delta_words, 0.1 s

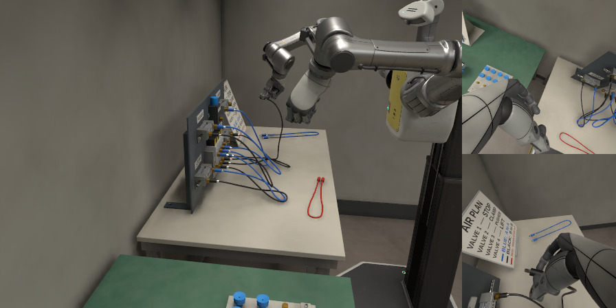R 151 466 1853, -58 81 3, 51 34 79, 1, tips 18 39 121, 19 62 123, 7 49 67, -11 47 59. L 193 296 1034, 25 66 70, 67 -64 37, 12, tips 16 -31 122, 18 -71 124, 7 -47 80, -11 -43 71. Base. Camera 759, 0 37 93, 100 0 0

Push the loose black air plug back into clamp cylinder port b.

R left 46 down 1 near 19 tipnear 3 ccw 13 tipleft 1 close 1t503525488i505477485m500499501r500500500 L right 0 tipaway 0 open 1t500500500i500500500m500499500r500500500 B500500500
